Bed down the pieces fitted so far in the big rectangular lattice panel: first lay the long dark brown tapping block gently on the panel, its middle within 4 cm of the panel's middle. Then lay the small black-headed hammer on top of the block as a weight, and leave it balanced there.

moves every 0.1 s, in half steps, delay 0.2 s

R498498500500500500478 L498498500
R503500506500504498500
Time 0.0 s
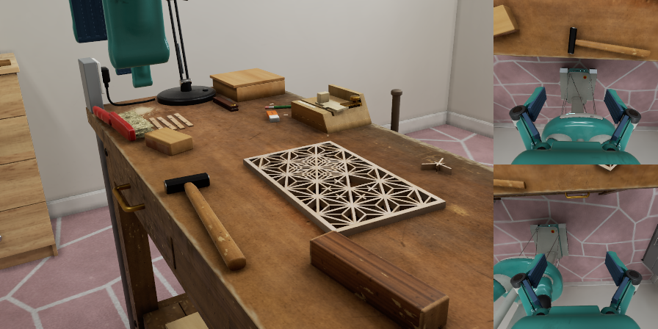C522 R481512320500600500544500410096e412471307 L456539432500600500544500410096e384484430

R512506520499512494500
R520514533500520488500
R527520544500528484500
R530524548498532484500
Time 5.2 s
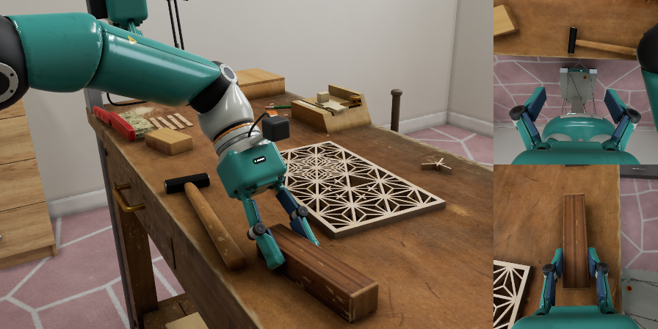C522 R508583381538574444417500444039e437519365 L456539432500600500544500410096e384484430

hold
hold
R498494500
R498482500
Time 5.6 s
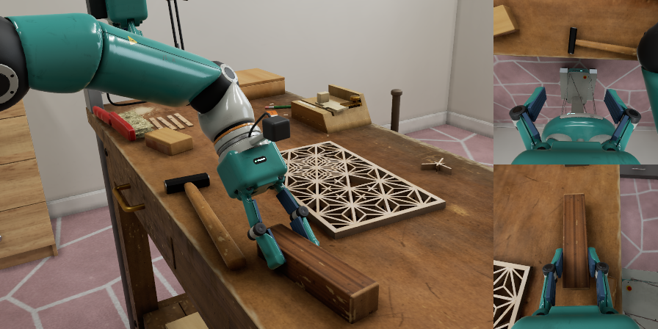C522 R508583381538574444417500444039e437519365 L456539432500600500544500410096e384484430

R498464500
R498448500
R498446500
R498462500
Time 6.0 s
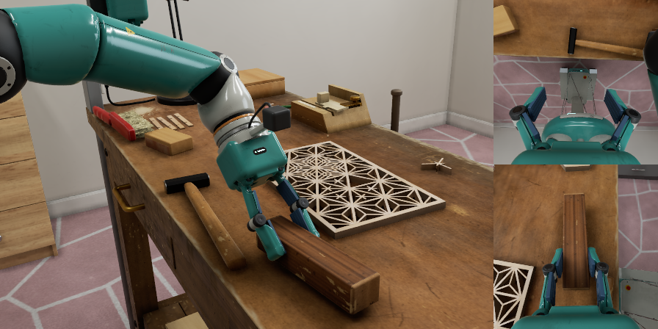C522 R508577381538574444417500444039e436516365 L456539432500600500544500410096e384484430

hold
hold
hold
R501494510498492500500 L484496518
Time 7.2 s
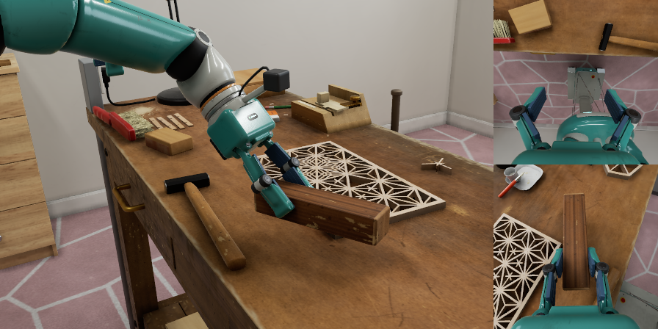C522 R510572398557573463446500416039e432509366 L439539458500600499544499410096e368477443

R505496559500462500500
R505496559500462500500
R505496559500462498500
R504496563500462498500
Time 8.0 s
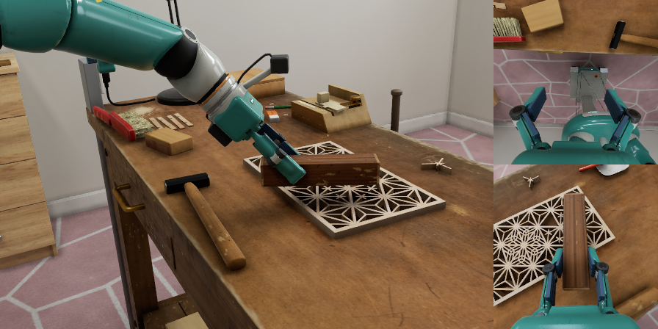C522 R513572427567574501503499400039e430512371 L436539461500600500544500410096e366476444

R502530549500480498500
R501530524
R501520506
R500510500
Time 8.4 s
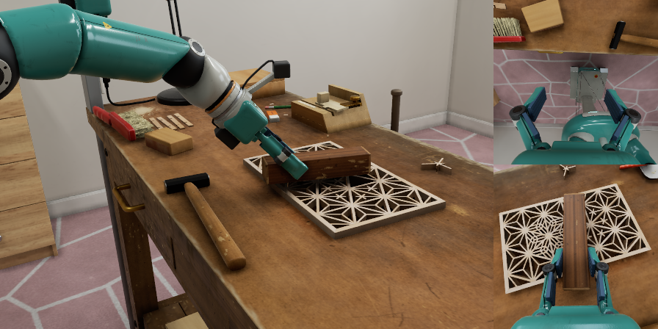C522 R514578435567574510516499401039e430521375 L436539461500600500544500410096e366476444

R498504500
R498502500
hold
R498502500500500500500
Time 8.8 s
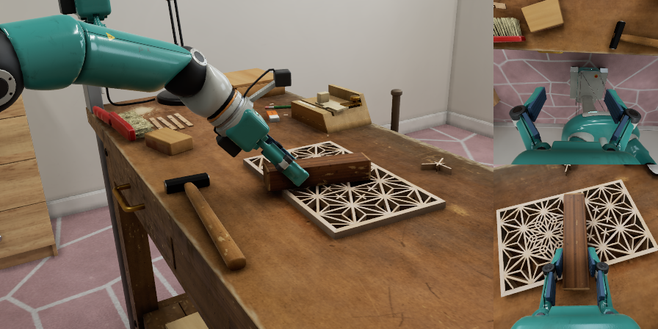C522 R514580436567574510515499401039e430522376 L436539461500600500544500410096e366476444

hold
hold
hold
hold
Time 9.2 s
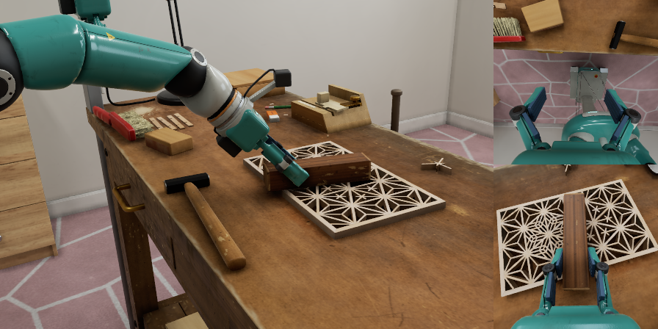C522 R514580436567574510515500401039e430522375 L436539461500600500544500410096e366476444

L498494500
hold
hold
hold
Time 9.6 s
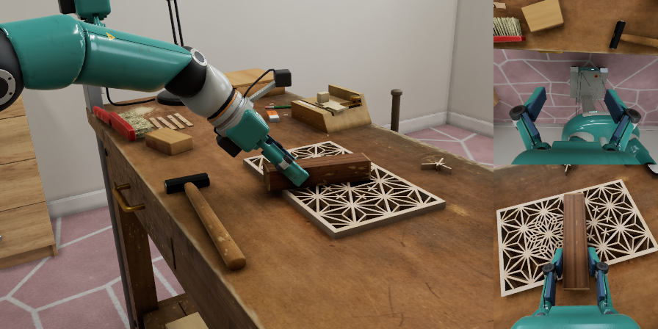C522 R514580436567574510515500401039e430522375 L436539461500600500544500410096e366476444

R498496500
hold
hold
hold
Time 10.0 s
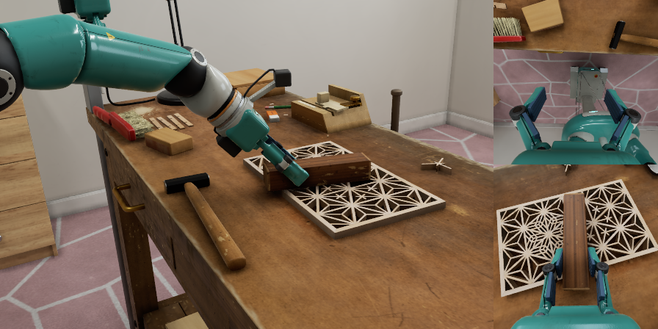C522 R514580436567574510515499401039e430522376 L436539461500600500544500410096e366476444

R500498500500500500534 L505500495499508496460
L511504491497516492460
L518506488496524487460
R498496498 L522508485494528485460
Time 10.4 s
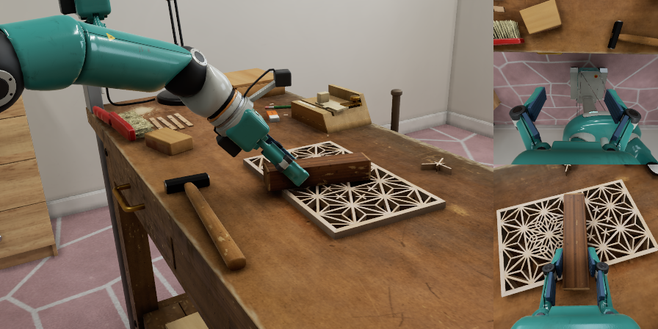C522 R514580436567574510515499401042e430523376 L437539460503600499538498408094e366476444

R493484495 L524510483494532483500
R485470492 L525512481494532483500
R474446483499498504500 L525510481492532483500
R466424469499494508500 L524510483492532483500
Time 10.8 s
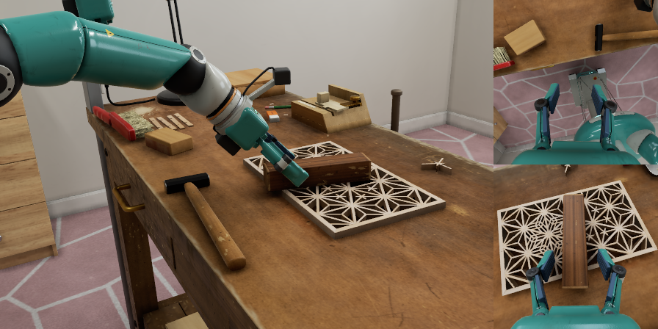C522 R513577435567574510515499401073e430518374 L443542457513599492516490402054e365476445

R462412451497492512500 L524512483492532483500
R462416435494490515500 L525512481494532481500
R464426421494488519500 L525514481494532481500
R463438409493486521500 L524514483492532483500
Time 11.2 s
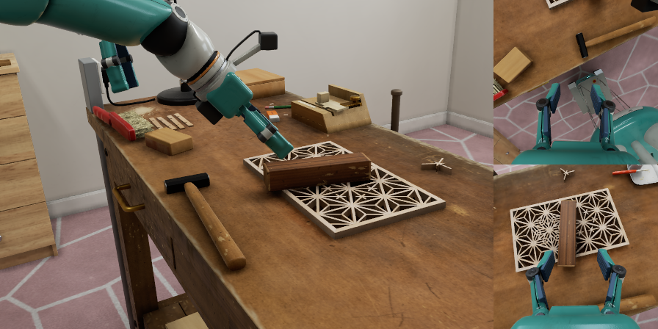C522 R506561426561578512521499402073e427498363 L448545453522596483490485402054e366477446

R462450400493486523500 L524514483492532483500
R461458398493486521500 L524516483494532483500
R459466396493486521500 L525516481494532483500
R459470394493486521500 L525518481492532483500
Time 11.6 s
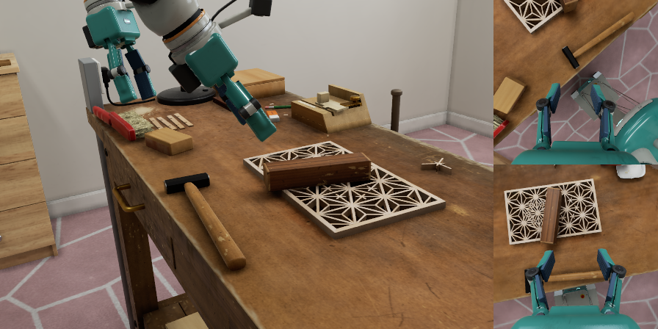C522 R498550406548587514531498405073e423482345 L454549450529592472465482408054e369480448

R459476392493488521500 L524518483492532483500
R459480396494488519500 L524520483492532481500
R465484411494490515500 L522522483494532481500
R472488432496492514500 L522522483494532483500
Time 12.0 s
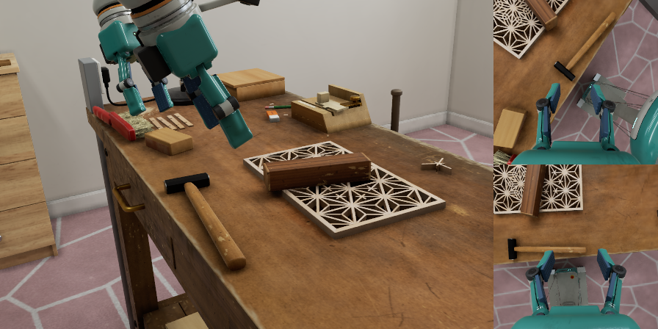C522 R489545384534593515541499409073e418473328 L459554446531586460442484420054e374486450

R485492462 L524524483492532483500
L526528483492532483500
R498498500498500502500 L524530483492532483500
L522530483494532483500
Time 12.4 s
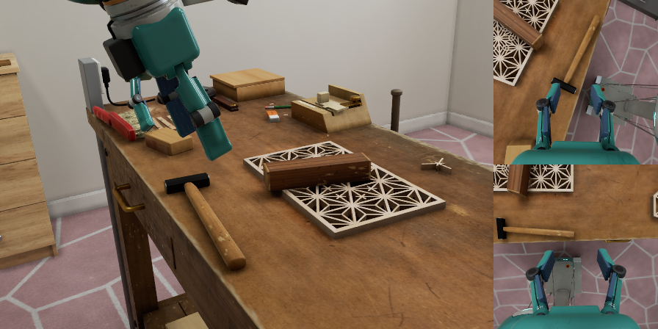C522 R485543375528595514544501410073e415471322 L465559442531580448423489437054e381494452

L522532483494532483500
L522534483494530483500
L518532486494526485500
L514524488495518489500
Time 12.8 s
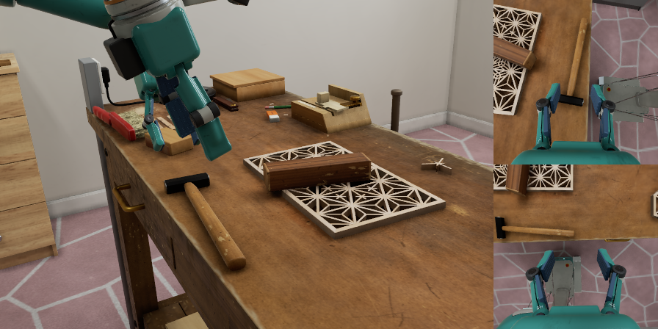C522 R485543375528595514544500410073e415471322 L470568438526573436408497460054e389506452

L505512493497510494500
R498498498 L501502496
L498498500500500500500
hold
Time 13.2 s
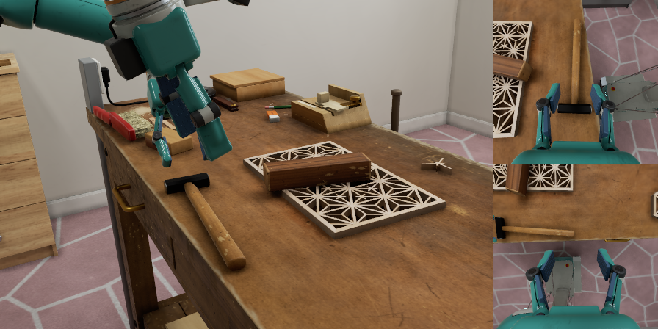C522 R485543375528595514544500410073e415471322 L472571437524570433406500466054e392512452

L500500498
L501516494
L501534490
L504548488
L503548488
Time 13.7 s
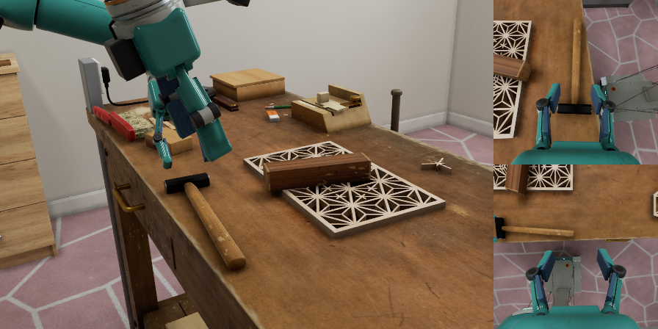C522 R485543375528595514544500410073e415471322 L472574436524571433406500466054e393513452

L501538490
L501522494
L500508498
hold
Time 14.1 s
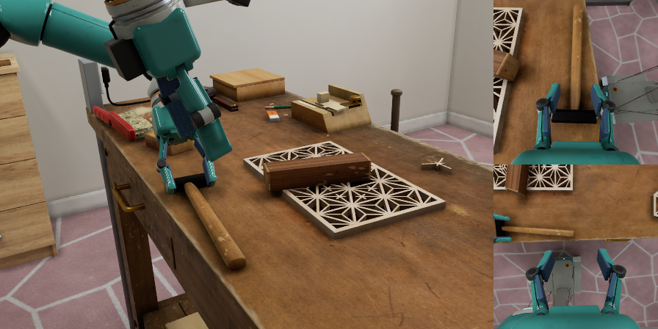C522 R485543375527595514544500410073e415471322 L473583434524571433406500466054e394517452

hold
L498496500500500500460
L498496500500502500460
L498496500500502500460
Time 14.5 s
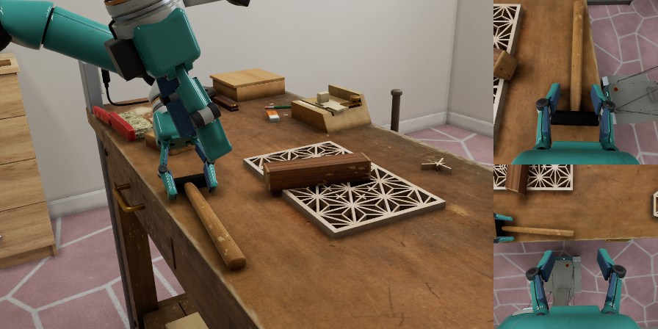C522 R485543375528595514544500410073e415471322 L473584434524571433406500466050e394518452

L500498500500500500460
L500498498500500500467
hold
hold
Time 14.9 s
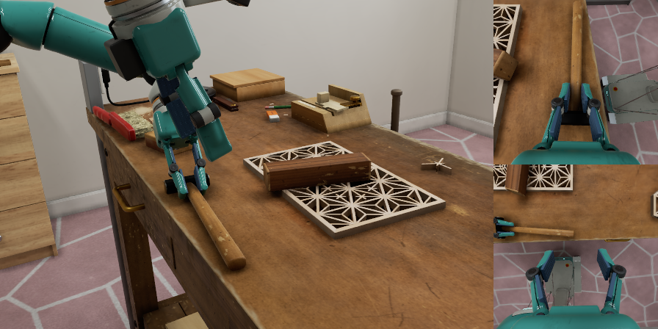C522 R485543375528595514544500410073e415471322 L473584434523571433406500467020e395518452

hold
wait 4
L498492500
L498482500
L498464500
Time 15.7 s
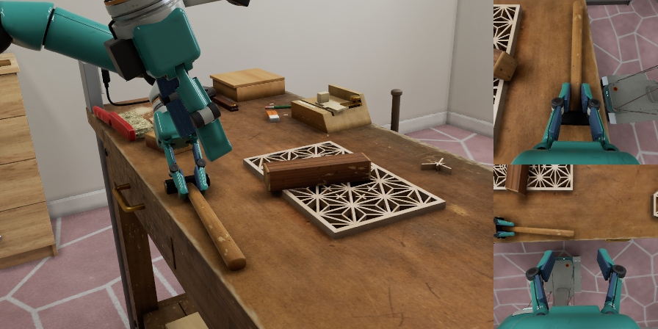C522 R485544375527595514544500410073e415471322 L473583434523571433406500467019e395518452

L498450500
L498444500
L500450500
L498464500500500500500
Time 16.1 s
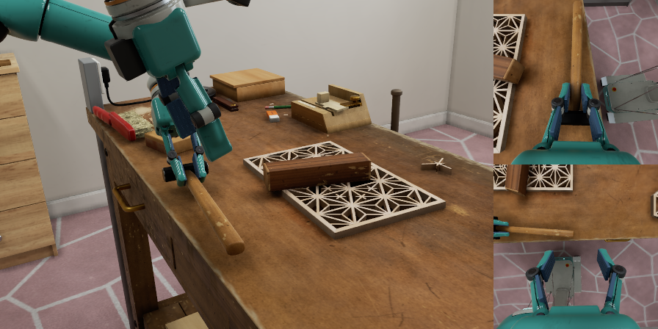C522 R485543375527595514544500410073e415471322 L473575434523571433406500467019e393514451

L498482498
hold
hold
hold
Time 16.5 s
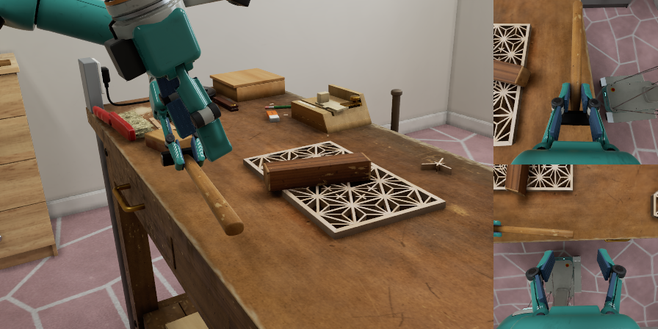C522 R485543375527595514544500410073e415471322 L473571434523571433406500467019e393512451

L516480502500492500500
L534466502500482500500
L546464500500474500500
L553470499500468498500
L552476501500464498500
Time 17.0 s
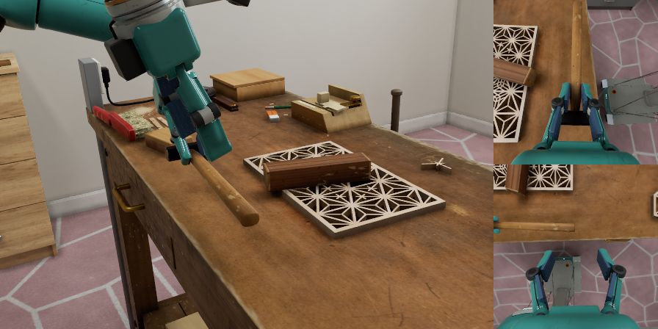C522 R485543375527595514544500410073e415471322 L478567434529571436409499459019e394512449

L550482502500462500500
L546488502500462500500
L544492502500462498500
L542494503500464498500
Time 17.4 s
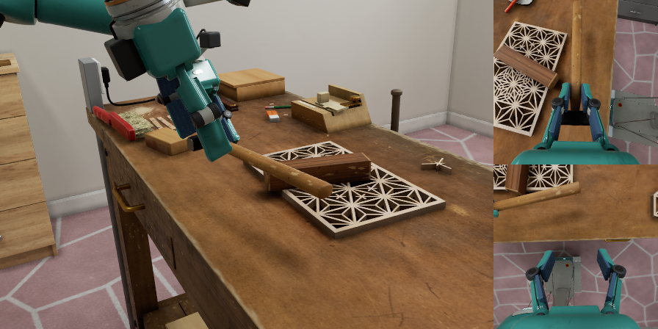C522 R485543375527595514544500410073e415471322 L489564434545571445423499436019e395510446

L540494503500464500500
L540496503500462500500
L538496501502462500500
L536496503502464498500
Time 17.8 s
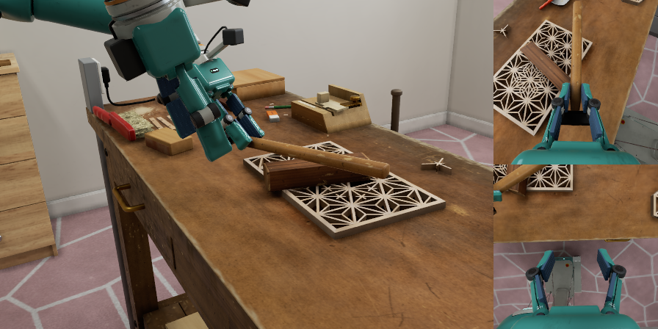C522 R485543375527595514544500410073e415471322 L500564435559571462446499416019e396509442

L534496502500464498500
L530498502500462500500
L528496502500462500500
L526496501500464498500
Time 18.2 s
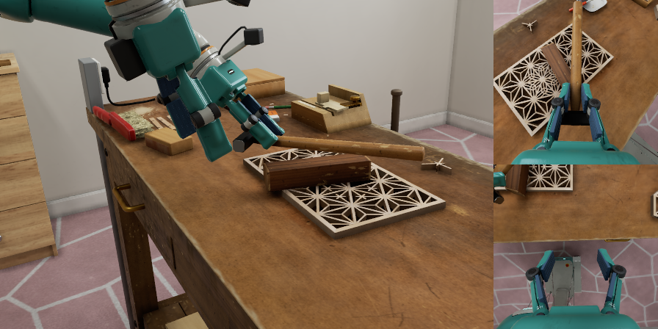C522 R485543375527595514544500410073e415471322 L507564436567571477468500405019e398509437

L526498501500464498500
R498496500 L524500501500462500500
L522504501500464500500
L518516502502470498500
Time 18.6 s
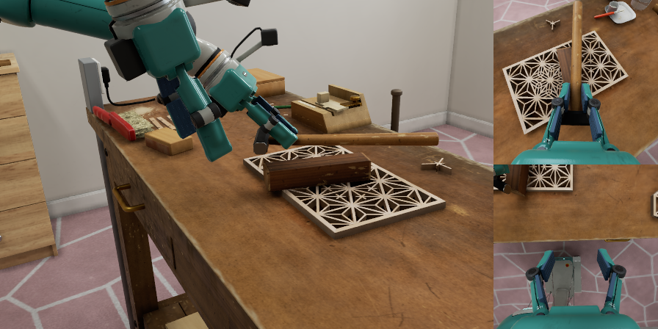C522 R485543375528595514544500410073e415471322 L513565436570571496495500400019e402512431

L512526502502478498500
L504526501500488500500
L500518500
L498510502
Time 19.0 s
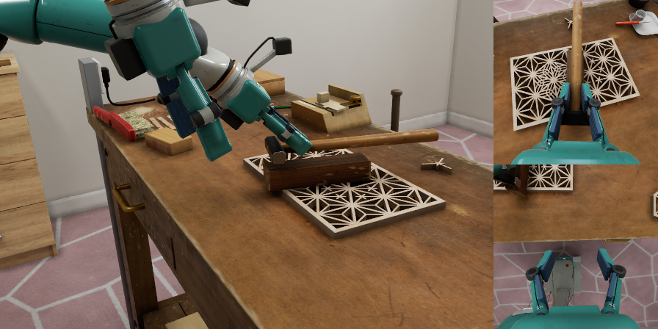C522 R486543375527595514544500410073e415471322 L517570436570571511515500401019e405518426

L498502502
L498498500
hold
hold
